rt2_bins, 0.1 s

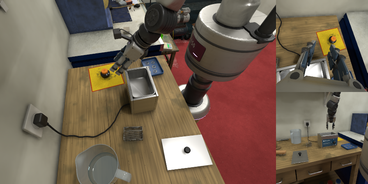R 579 102 180, 54 -25 -80, -39 -92 2, 48. Camera 588 541 595, -12 -56 -82, -98 21 0

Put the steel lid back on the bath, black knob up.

0 117 144 129 126 127 135 153
